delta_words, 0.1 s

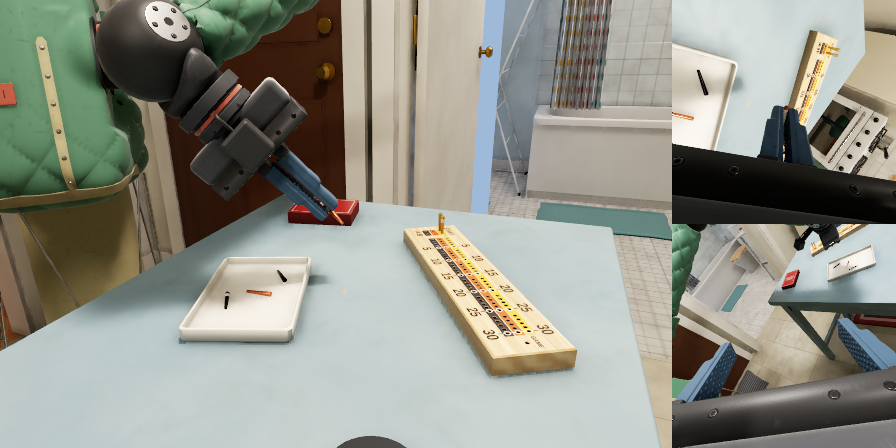R -521 -20 479, 85 38 36, 22 36 -91, 110. L -20 151 466, 68 73 8, 72 -69 10, 4. Camera 1038, -1 35 94, 100 3 0

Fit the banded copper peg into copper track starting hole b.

R right 0 L right 25 up 3 away 19 tipaway 15 cw 19 tipleft 3 close 4
